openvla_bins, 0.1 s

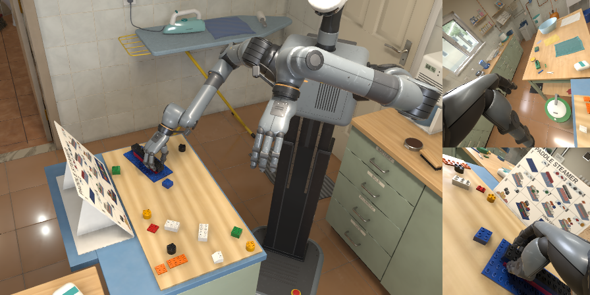R -259 70 1734, -5 81 58, -72 38 -58, 25, tips 17 24 123, 25 66 125, 6 65 124, -14 43 56. L 108 8 1057, -5 79 62, 35 -56 75, 96, tips 17 13 122, 29 -106 123, 6 -107 125, -18 -107 121. Camera 1191, 5 -79 -62

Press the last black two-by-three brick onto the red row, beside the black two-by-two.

128 130 129 128 128 128 27 128 128 128 128 128 128 128 128 128 128 128 128 128 128 128 128 128 128 255 128 128 128 128 128 128 128 128 128 128 128 128
